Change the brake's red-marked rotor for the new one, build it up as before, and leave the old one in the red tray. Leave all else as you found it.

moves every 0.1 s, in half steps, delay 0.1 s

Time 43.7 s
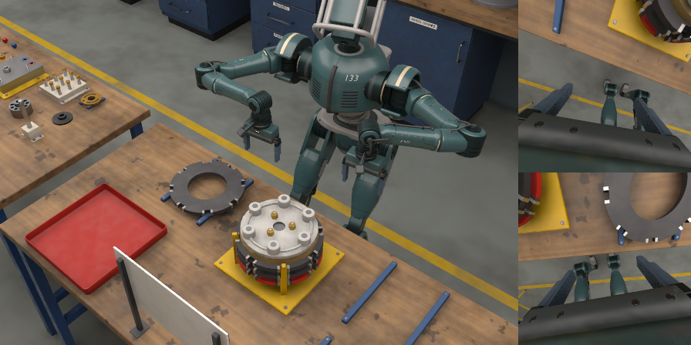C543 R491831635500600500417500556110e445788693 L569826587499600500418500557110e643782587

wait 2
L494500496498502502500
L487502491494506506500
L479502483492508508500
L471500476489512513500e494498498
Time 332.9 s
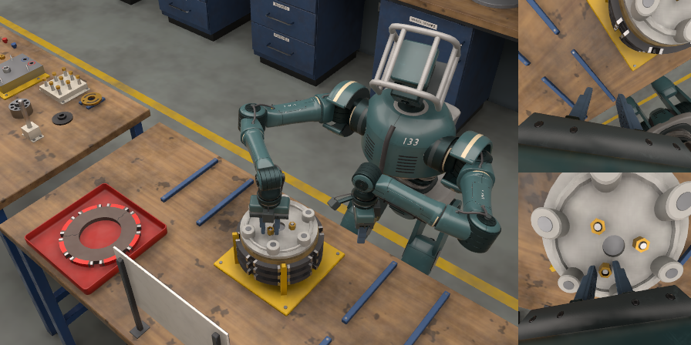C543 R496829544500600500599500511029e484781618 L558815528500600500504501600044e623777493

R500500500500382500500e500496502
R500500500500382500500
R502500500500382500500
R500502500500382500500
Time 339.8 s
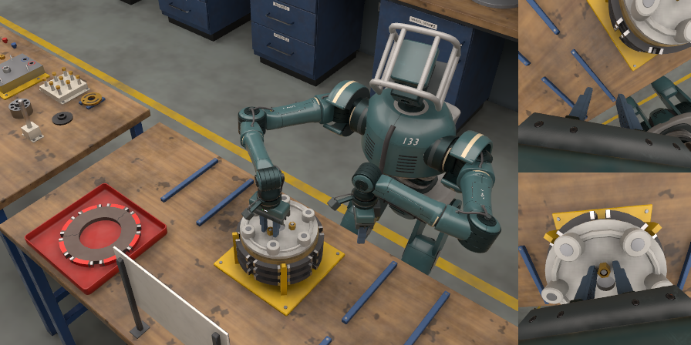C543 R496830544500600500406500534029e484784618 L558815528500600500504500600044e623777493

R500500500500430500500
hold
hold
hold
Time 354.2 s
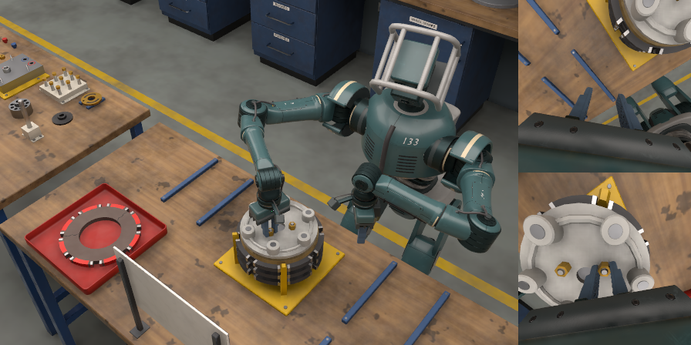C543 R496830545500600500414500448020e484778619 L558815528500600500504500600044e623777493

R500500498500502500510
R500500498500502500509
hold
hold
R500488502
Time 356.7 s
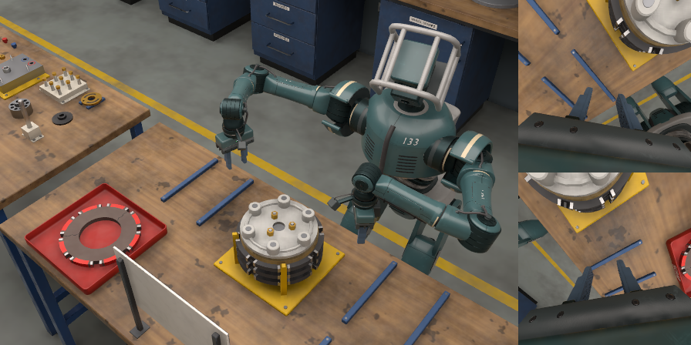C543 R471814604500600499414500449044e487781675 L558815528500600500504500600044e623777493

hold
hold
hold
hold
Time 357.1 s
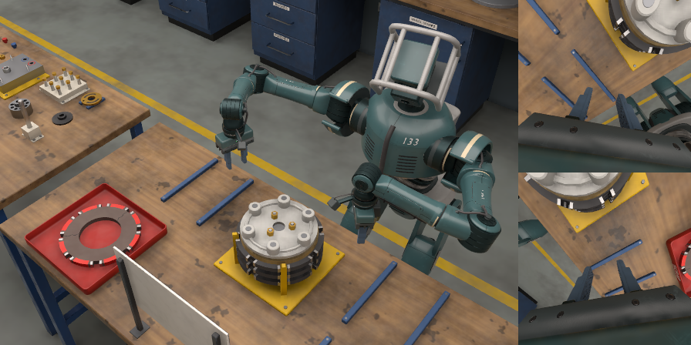C543 R471814604500600500414500449044e486781675 L558815528500600500504500600044e623777493

hold
hold
hold
hold
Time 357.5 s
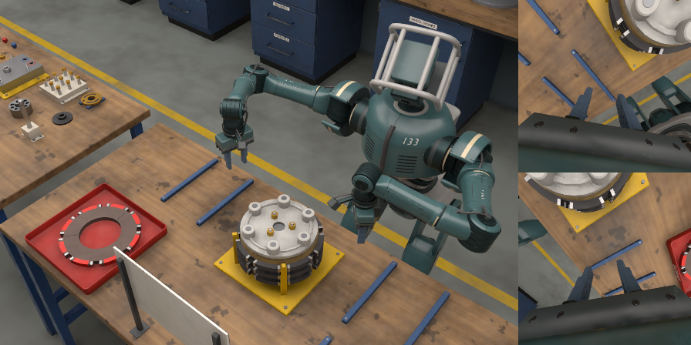C543 R471814604500600500414500449044e486781675 L558815528500600500504500600044e623777493

done
